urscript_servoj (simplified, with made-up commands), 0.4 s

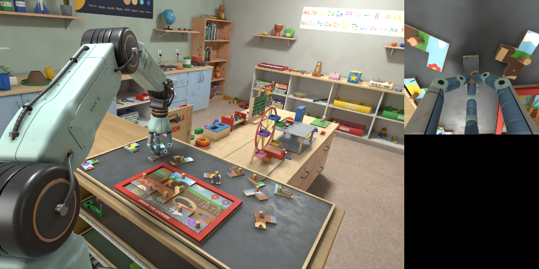R joints 62 53 65 9 59 148, 277 -571 34, 0 0 -100, -82 58 0, 6, tips 0 -11 146, 10 6 145, -9 5 145. Torso joints 258. Base. Camera -388 97 511, 53 -76 -39, -80 -60 8
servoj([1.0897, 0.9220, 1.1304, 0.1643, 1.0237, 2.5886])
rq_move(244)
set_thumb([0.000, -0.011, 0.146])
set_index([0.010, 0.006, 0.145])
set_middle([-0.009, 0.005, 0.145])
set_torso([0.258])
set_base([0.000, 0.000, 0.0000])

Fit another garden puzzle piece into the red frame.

servoj([1.0952, 0.8677, 1.1235, 0.1492, 1.0828, 2.5903])
rq_move(255)
set_thumb([0.000, -0.004, 0.143])
set_index([0.001, 0.000, 0.140])
set_middle([0.001, 0.000, 0.140])
set_base([0.000, 0.000, -0.0003])
